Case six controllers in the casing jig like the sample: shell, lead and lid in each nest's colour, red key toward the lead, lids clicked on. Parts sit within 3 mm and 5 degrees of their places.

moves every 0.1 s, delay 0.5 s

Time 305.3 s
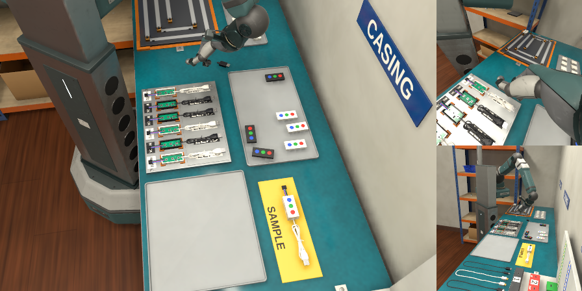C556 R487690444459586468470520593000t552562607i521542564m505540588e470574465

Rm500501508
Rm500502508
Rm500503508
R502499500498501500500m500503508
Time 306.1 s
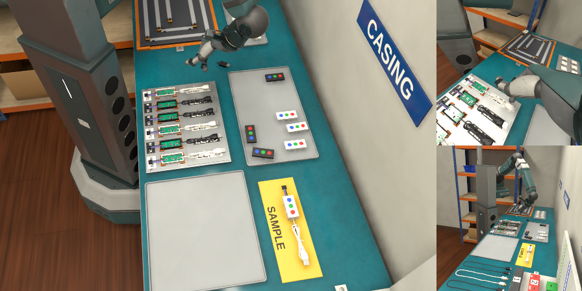C556 R487690444459586468470520593000t553561608i521542564m505542610e470574465

R553497505476534495500
R553498506478536492500
R551500506480537491500
R550503505483538489500
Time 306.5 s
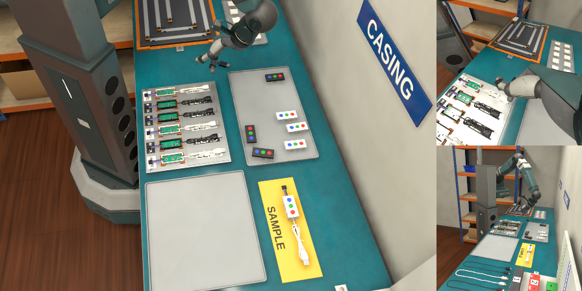C556 R498690445451578460492541591000t553561608i521542563m505546617e473576468

R545516505485539488500
R538528505488538487500
R528531505492532488500
R520527503495525490500
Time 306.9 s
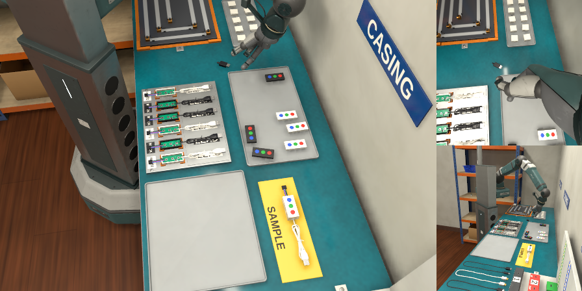C556 R523689449437570468545567558000t553561608i521542563m505546618e478581473

R510517501497514494500
R503506500499505497500
hold
R499500500
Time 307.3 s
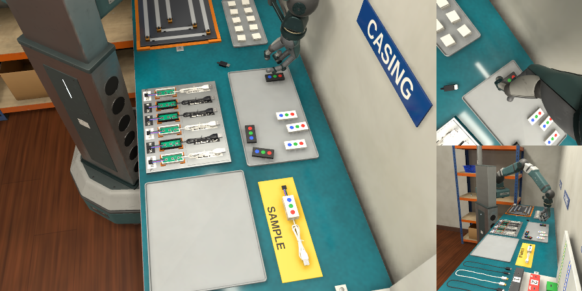C556 R537698452437577488574564520000t553561608i521542563m505546618e482587474

hold
hold
hold
R497503501500499500500t501497501
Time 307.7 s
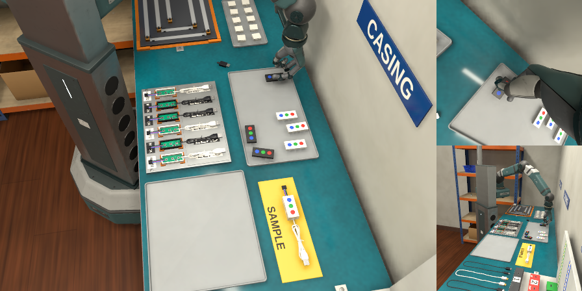C556 R540703453440580494580560508000t553561608i521542563m505546618e483589474

R495506502
R497509502500499500500
R499512501
R500511500
R500508500
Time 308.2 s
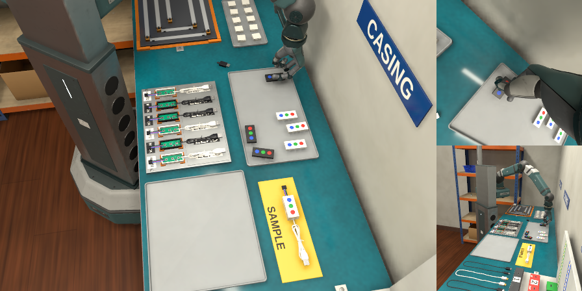C556 R539703453440580494580560508000t553560608i521542563m505546618e483589474

hold
R499502500
hold
hold
